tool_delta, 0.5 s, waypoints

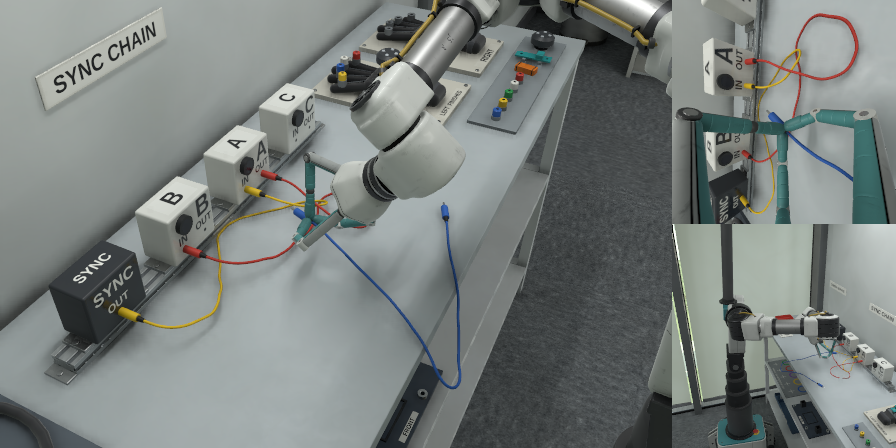R -51 660 796, -53 72 44, 38 67 -64, 2, tips 0 -6 164, 8 2 168, -8 2 168. Base. Camera 714, 0 64 77, 100 0 0

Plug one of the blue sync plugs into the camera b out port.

R414492540502465478498t500502499i491498495m509498495 B500500500
